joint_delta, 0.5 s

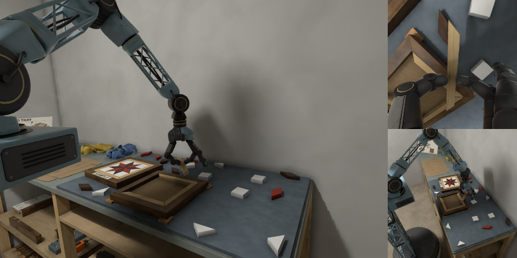R joints -13 53 -33 106 49 34 6, 690 -133 92, 2 -1 -100, 55 -84 2, 14, tips 0 -20 158, 30 98 175, 0 17 160, -30 97 175. Torso joints 666. Base. Camera -181 -535 420, 92 36 -17, 36 -93 -4

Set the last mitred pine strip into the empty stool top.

R373464487671666433772486t500505498i500496501m500492496r500498501 B500500500
